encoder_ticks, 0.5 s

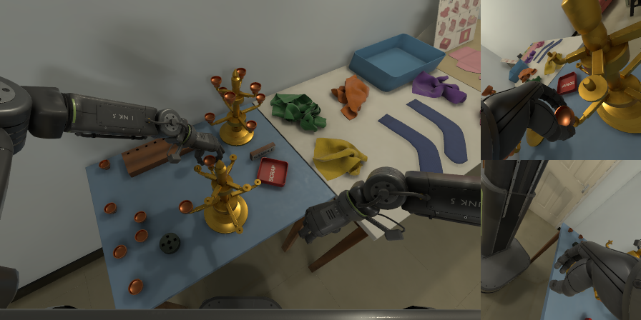R joints 78 71 -114 128 -81 42 116, 293 -181 182, 0 0 -100, -26 97 0, 20, tips 13 23 105, 20 56 105, 5 56 106, -8 34 55, -18 33 50. L joints 92 31 -131 85 -44 20 124, 530 92 161, 0 0 -100, -28 96 0, 32, tips 13 -13 104, 20 -58 105, 5 -58 105, -9 -36 47, -18 -35 43. Torso joints 871. Base. Head 0 54. Camera 127 -1 731, 58 0 -81, 0 -100 0
2936,2857,746,3505,1129,2522,3368,20,13,23,105,20,56,105,5,56,106,-8,34,55,-18,33,50,3092,2396,562,3011,1551,2280,3453,32,13,-13,104,20,-58,105,5,-58,105,-9,-36,47,-18,-35,43,871,0,0,2048,2049,2667

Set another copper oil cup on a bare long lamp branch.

2936,2857,746,3505,1129,2522,3368,21,13,23,105,20,56,105,5,56,105,-8,34,55,-18,33,50,3071,2389,569,2993,1552,2277,3442,17,13,-25,102,19,-54,104,5,-51,103,-9,-35,47,-18,-34,44,871,0,0,2048,2050,2667
